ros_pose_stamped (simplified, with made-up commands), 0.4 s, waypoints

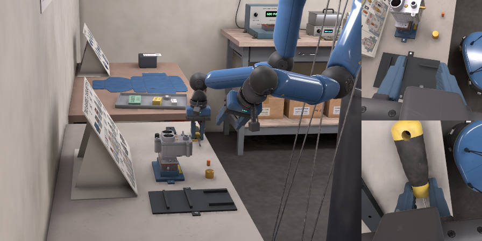R 366 -377 13, 0 0 -100, -93 37 0, 24. L 560 165 255, 0 -71 -71, -93 26 -26, 50. Base. Camera 1401 1511 746, -43 -85 -30, -89 45 2
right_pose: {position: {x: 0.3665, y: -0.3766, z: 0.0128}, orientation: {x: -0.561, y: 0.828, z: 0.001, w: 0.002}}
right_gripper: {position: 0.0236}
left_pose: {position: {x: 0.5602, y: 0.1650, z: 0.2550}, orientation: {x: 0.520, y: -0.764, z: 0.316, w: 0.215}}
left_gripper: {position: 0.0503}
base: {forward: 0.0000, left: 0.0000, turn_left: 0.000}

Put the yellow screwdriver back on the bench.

right_pose: {position: {x: 0.3667, y: -0.3767, z: 0.0251}, orientation: {x: -0.561, y: 0.828, z: 0.003, w: 0.000}}
right_gripper: {position: 0.0397}
left_pose: {position: {x: 0.5604, y: 0.1649, z: 0.2549}, orientation: {x: 0.520, y: -0.764, z: 0.316, w: 0.215}}
